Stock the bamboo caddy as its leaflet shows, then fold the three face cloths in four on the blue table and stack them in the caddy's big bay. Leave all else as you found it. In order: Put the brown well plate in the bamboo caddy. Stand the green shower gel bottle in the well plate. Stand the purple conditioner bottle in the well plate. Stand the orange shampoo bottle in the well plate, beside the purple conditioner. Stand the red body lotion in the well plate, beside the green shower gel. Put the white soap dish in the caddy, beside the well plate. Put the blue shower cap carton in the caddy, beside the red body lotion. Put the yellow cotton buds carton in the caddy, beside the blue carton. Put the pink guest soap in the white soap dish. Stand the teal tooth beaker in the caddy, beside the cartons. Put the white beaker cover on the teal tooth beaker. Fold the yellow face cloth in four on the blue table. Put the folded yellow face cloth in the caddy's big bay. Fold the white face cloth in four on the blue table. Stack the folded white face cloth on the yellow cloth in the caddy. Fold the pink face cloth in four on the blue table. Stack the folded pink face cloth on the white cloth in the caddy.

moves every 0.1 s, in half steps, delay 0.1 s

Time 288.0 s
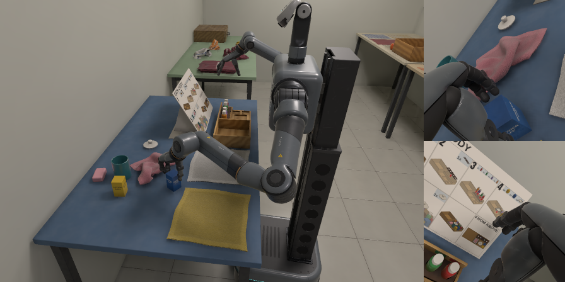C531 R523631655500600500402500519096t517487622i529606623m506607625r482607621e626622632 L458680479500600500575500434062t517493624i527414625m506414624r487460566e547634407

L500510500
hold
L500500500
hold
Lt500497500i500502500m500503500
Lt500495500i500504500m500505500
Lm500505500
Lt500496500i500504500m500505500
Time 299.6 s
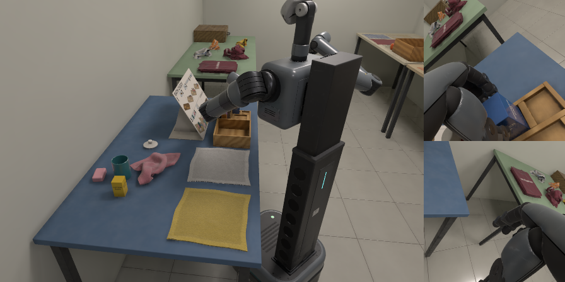C531 R629631667500600500438500579096t517487622i529606623m506607625r482607621e692622582 L536679652500600501489501401038t517482623i526428625m506428624r486457556e497639545

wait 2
Lt500493499i500504499m500503499
Lt500501500i500501500m500501500
Li500499500m500499500
Lt500501500i500498500m500498500
Lt500501500i500497500m500497500
Lt500502500i500497500m500497500
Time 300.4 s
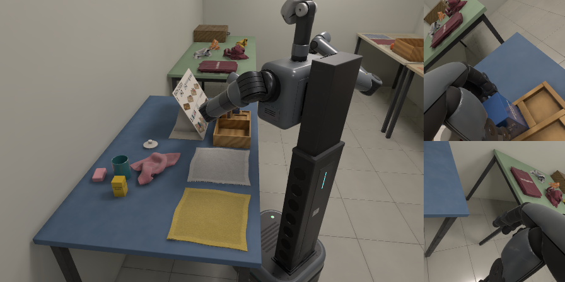C531 R629631667500600500438500579096t517487622i529606623m506607625r482607621e692623582 L536679652500600501489501401043t517484623i526425625m506425624r486457556e497639545

Lt500508500i501492500m500492500r500502504
Lt500506500i501492500m500492500r500503506
Lr500502507
Lr500501506
Lr500500504
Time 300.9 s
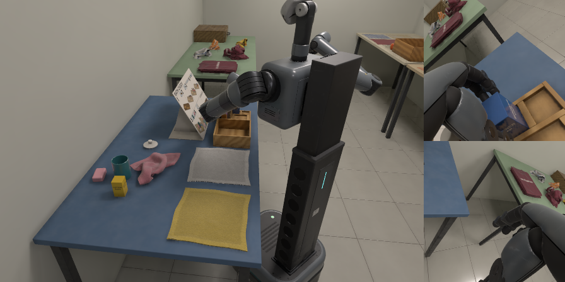C531 R629631667500600500438500579096t517487622i529606623m506607625r482607621e692622582 L536679652500600501489501401057t517491623i527417625m506417624r487460564e497639545

Lr500500503
Lt500499500
hold
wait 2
L500486500t500502500i500498500m500498500
L500470500
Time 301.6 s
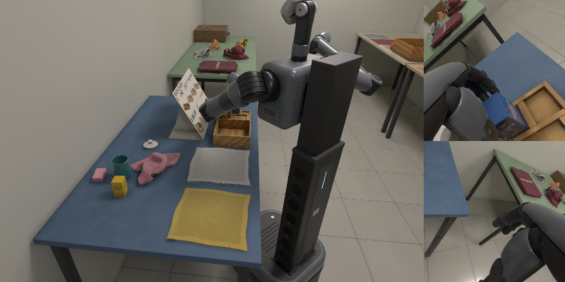C531 R629631667500600500438500579096t517487622i529606623m506607625r482607621e692622582 L536679652500600501489501401057t517490623i527416625m506416624r487460567e497639545

L500456500i500499500
L500448497e487478508
L501442484e480480501
L505440469498502499500
L512456445498504499500
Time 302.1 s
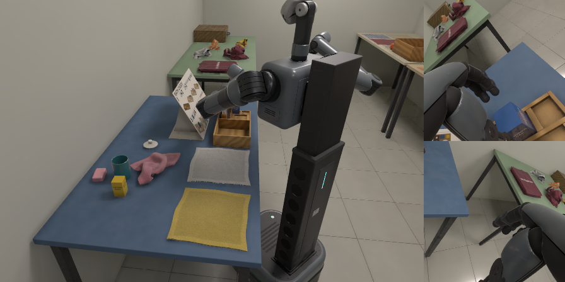C531 R629631667500600500438500579096t517487622i529606623m506607625r482607621e692622582 L537666649500600501489501401061t517492623i527415625m506415624r487460567e494635546

L513470426
L513482419497502500500
L514488417497502500500
L515494420
L515496423498502499500
